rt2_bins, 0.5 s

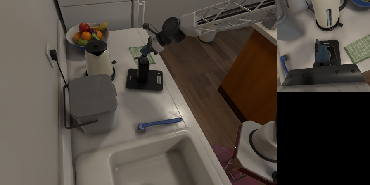R 857 98 207, 63 34 -70, 48 -88 0, 0. Camera 545 780 790, 27 -57 -78, -88 -48 5

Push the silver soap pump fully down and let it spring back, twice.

0 128 128 133 128 128 128 254
